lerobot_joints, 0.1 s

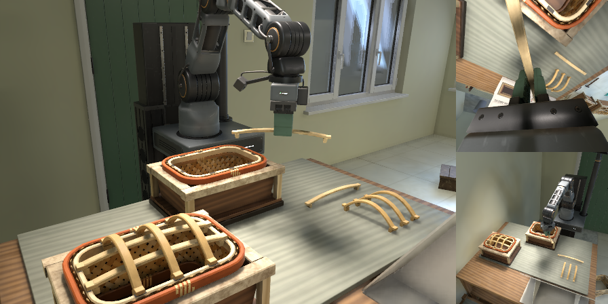R joints 8 27 87 0 66 -52, 553 -66 242, 0 0 -100, -70 71 0, 11. Torso joints 508. Base. Camera 1131 -598 455, -79 53 -32, 56 83 0
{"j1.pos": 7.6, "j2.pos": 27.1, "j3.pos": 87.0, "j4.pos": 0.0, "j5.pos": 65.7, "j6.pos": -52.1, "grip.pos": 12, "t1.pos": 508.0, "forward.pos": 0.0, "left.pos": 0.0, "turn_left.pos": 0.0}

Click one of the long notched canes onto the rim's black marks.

{"j1.pos": 10.8, "j2.pos": 20.8, "j3.pos": 94.6, "j4.pos": 0.2, "j5.pos": 64.9, "j6.pos": -64.3, "grip.pos": 0, "t1.pos": 508.0, "forward.pos": 0.0, "left.pos": 0.0, "turn_left.pos": 0.0}
